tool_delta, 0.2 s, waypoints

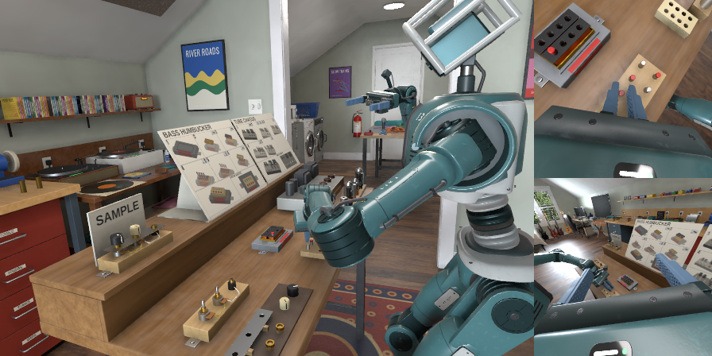R 315 44 1194, -89 13 -43, -45 -13 88, 110. L 114 419 970, -2 79 61, 100 0 4, 16. Base. Camera 458, -1 23 97, 100 5 0

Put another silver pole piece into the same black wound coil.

R500500500 L500500500500500500484 B500500500
